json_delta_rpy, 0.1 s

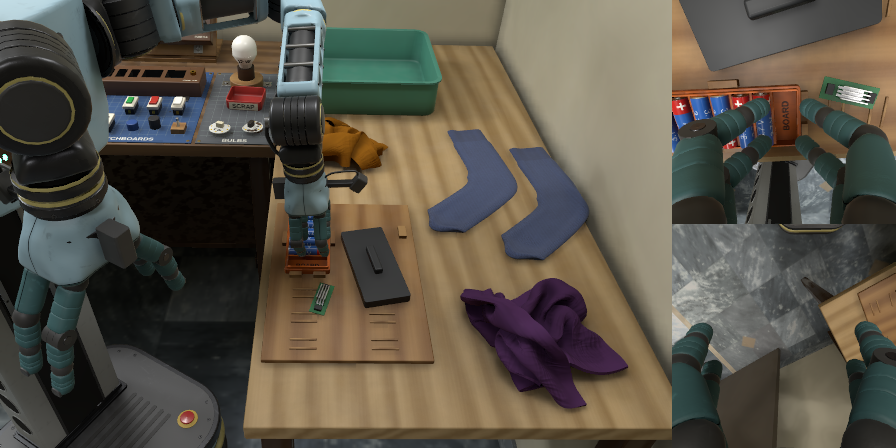R 446 -163 294, 0 0 -100, 0 100 0, 112, tips 19 -66 131, 19 66 131, -19 66 131, -19 -66 131. L 418 231 65, 9 4 -99, 46 -89 0, 23, tips 19 20 131, 19 -19 131, -19 -19 131, -19 18 131. Base. Camera 775 -356 691, -36 67 -65, 87 50 3

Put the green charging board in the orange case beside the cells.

{"right": {"position": {"x": 0.2, "y": -0.5, "z": -0.1}}, "left": {"position": {"x": 12.6, "y": -10.7, "z": 1.7}, "rotation": {"roll": 1.5, "pitch": -3.4, "yaw": -1.8}, "grip": 0.30}}
